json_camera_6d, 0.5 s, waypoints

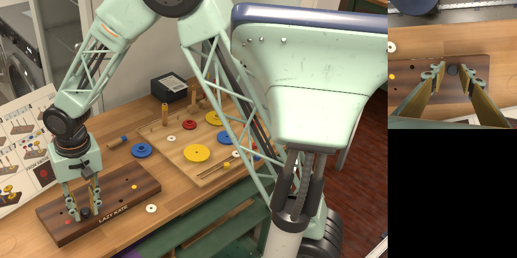R -316 232 1206, -4 79 62, -88 27 -39, 39. Base. Camera 1012, 4 -79 -62
{"arm": {"position": [-0.316, 0.232, 1.206], "rotation": [0.474, 0.557, -0.682, -0.880, 0.268, -0.392], "gripper": 0.039}, "base": [0.000, 0.000, 0.000]}

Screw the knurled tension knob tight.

{"arm": {"position": [-0.316, 0.232, 1.206], "rotation": [0.697, 0.461, -0.549, -0.716, 0.410, -0.566], "gripper": 0.039}, "base": [0.000, -0.001, 0.000]}
